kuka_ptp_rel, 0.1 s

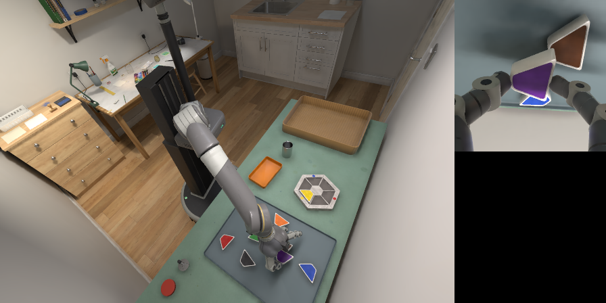R joints 51 52 20 74 -19 44 -130, 678 -437 75, 36 -5 -93, 14 99 0, 42, tips 0 -34 176, 30 107 170, 0 32 178, -30 112 168. Torso joints 721. Base. Camera 693 -658 987, -38 53 -76, 89 42 -15

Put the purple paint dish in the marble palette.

PTP_REL {A1 -2.58, A2 -2.07, A3 -1.26, A4 1.62, A5 -0.11, A6 -0.04, A7 3.83}
GRIP(28.0)
SET_index({index_x 0.0, index_y -0.9, index_z 0.7})
